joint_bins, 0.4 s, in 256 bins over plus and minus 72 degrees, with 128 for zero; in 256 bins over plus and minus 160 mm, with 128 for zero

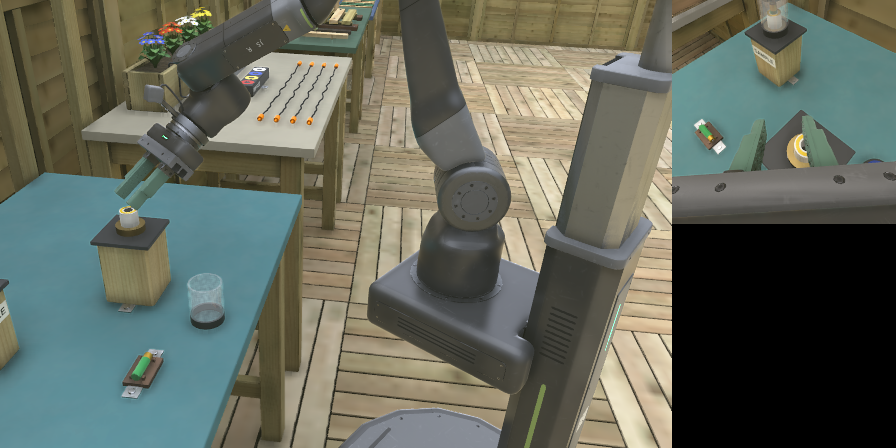R joints -34 30 91 65 37 87, 461 390 201, 15 77 -62, 98 -18 3, 36. Torso joints 416. Base. Camera -322 853 628, 54 -69 -48, -77 -63 4

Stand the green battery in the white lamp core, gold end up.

112 132 126 109 134 133 84 128 128 128 128
